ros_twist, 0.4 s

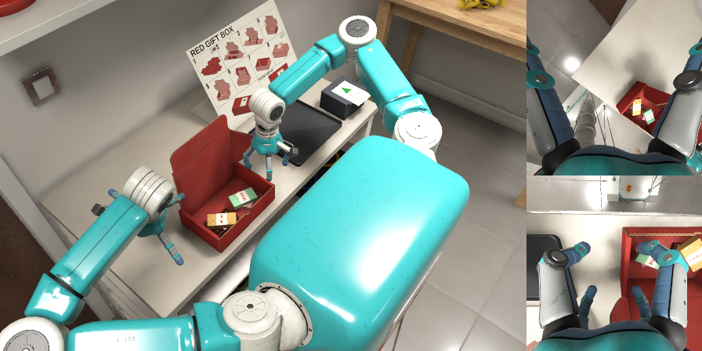R 382 -162 992, 1 1 -100, 69 72 1, 86, tips 0 -50 123, 49 0 123, 0 50 123, -49 0 123. L 385 237 1124, 37 1 -93, 93 1 37, 126, tips 0 105 99, 104 0 100, 0 -104 100, -104 0 100. Base. Camera -148 447 1901, 43 -48 -76, -76 -65 -2

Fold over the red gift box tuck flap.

right_twist: {linear: {x: 0.003, y: -0.123, z: 0.022}, angular: {x: 0.13, y: -0.17, z: 0.52}}
right_gripper: {position: 0.086}
right_thumb: {thumb_x: 0.000, thumb_y: 0.000, thumb_z: 0.000}
right_index: {index_x: 0.000, index_y: 0.000, index_z: 0.000}
right_middle: {middle_x: 0.000, middle_y: 0.000, middle_z: 0.000}
right_ring: {ring_x: 0.000, ring_y: 0.000, ring_z: 0.000}
left_twist: {linear: {x: 0.000, y: 0.000, z: 0.000}, angular: {x: 0.00, y: 0.00, z: 0.00}}
left_gripper: {position: 0.126}
left_thumb: {thumb_x: 0.000, thumb_y: 0.000, thumb_z: 0.000}
left_index: {index_x: 0.000, index_y: 0.000, index_z: 0.000}
left_middle: {middle_x: 0.000, middle_y: 0.000, middle_z: 0.000}
left_ring: {ring_x: 0.000, ring_y: 0.000, ring_z: 0.000}
cmd_vel: {linear: {x: 0.000, y: 0.000}, angular: {z: 0.000}}
